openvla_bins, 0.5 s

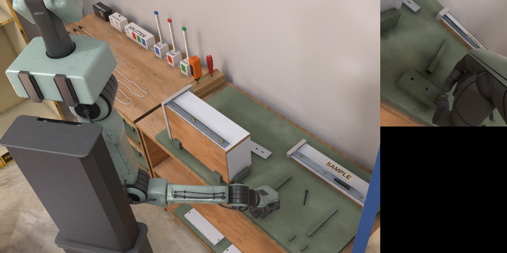R 275 317 1668, 16 72 68, 76 -53 38, 4, tips 22 40 128, 24 73 130, 8 52 90, -13 48 80. Base. Camera 2252, -13 -69 -71

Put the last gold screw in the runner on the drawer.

128 128 128 128 128 128 1 128 131 128 129 123 128 128 128 128 128 128 128 128 128 128
